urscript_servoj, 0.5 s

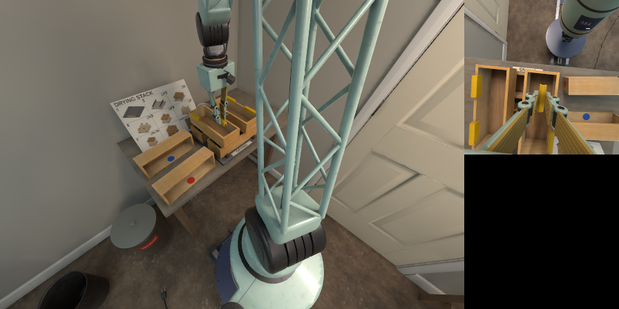R joints 24 14 126 -2 39 -20, 520 -230 239, 0 -2 -100, 4 100 -2, 17. Torso joints 64. Base. Camera 36 157 690, 47 -45 -76, -69 -72 0
servoj([0.4257, 0.2502, 2.1994, -0.0342, 0.6862, -0.3547])
rq_move(230)
set_torso([0.064])
set_base([0.000, 0.000, 0.0000])

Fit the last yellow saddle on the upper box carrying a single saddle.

servoj([0.3656, 0.2537, 2.2527, 0.0026, 0.6397, -0.3569])
rq_move(239)
set_base([0.000, 0.000, 0.0002])
